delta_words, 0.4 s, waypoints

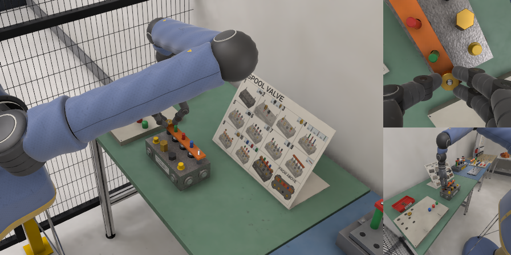R -79 1063 1353, 0 100 0, -100 0 -2, 15, tips 0 -19 176, 15 16 177, -15 20 178. Base. Camera 1174, 0 63 78, 100 0 0

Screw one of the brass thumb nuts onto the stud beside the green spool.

R near 1 cw 21 close 14t500521491i500487495m500481492 B500500500
